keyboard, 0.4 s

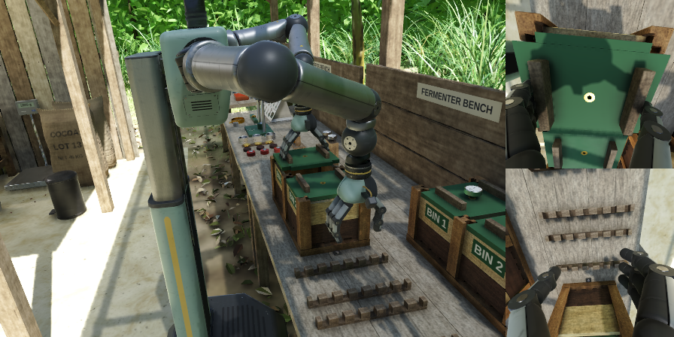R 216 496 772, 0 100 -1, -99 0 -16, 90, tips 0 -55 145, 23 53 146, 0 53 147, -23 53 147. L 155 460 1254, 1 100 0, 99 -1 17, 126, tips 0 83 140, 23 -83 141, 0 -83 141, -23 -84 141. Base. Camera 690, -3 38 93, 100 8 0

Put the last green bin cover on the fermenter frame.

L> d1 f16 thumb 0 1 0 index 0 1 1
